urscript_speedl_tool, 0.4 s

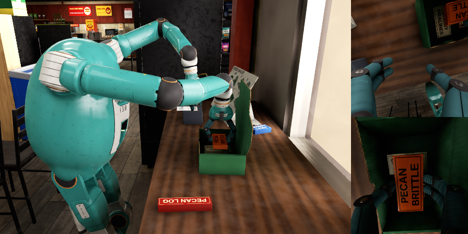R 173 437 1025, 1 99 13, 100 0 -9, 51, tips 0 -35 146, 12 33 147, -12 33 146. L 88 355 1228, 14 99 -5, -37 0 -93, 67, tips 0 43 146, 12 -41 147, -12 -41 147. Base. Camera 527, 0 32 95, 100 1 0

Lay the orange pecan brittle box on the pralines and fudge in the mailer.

speedl(in_tool([-0.013, 0.001, 0.094, 0.00, 0.00, -0.01]), a=5) # right
rq_move(182) # right
set_thumb([0.000, -0.011, 0.001]) # right
set_index([0.000, 0.010, 0.001]) # right
set_middle([0.000, 0.010, 0.001]) # right
speedl(in_tool([0.000, 0.000, 0.000, 0.00, 0.00, 0.00]), a=5) # left
rq_move(119) # left
set_thumb([0.000, 0.000, 0.000]) # left
set_index([0.000, 0.000, 0.000]) # left
set_middle([0.000, 0.000, 0.000]) # left
set_base([0.000, 0.000, 0.000])
